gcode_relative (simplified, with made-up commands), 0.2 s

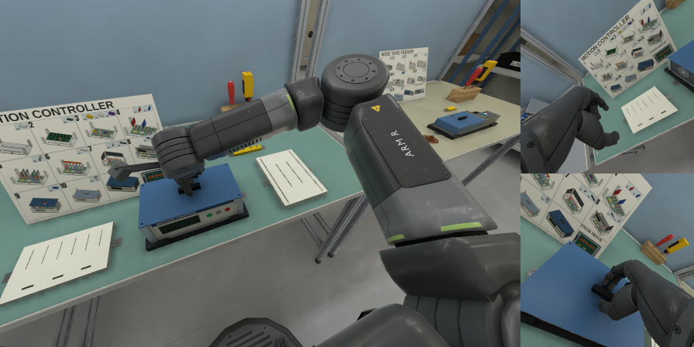R 488 14 107, 1 1 -100, 100 -1 1, 26, tips 15 26 124, 23 68 125, 6 66 125, -10 40 61, -22 40 54. L 377 401 273, 0 0 -100, -100 -2 0, 30, tips 15 -15 124, 15 -78 126, 6 -44 74, -10 -40 66, -22 -38 59. Base. Camera 98 -30 503, 65 -29 -70, -38 -92 2

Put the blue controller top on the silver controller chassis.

T1 G91 G1 X-0.1 Y-0.6 Z4.5 A0.0 B0.0 C0.0 S29.3
T1 M100 (index) 0.0 -1.6 0.5
T1 M100 (ring) 0.2 -0.4 2.1
T1 M100 (little) 0.5 -0.8 3.2
T2 G91 G1 X0.0 Y0.0 Z0.0 A0.0 B0.0 C0.0 S30.4
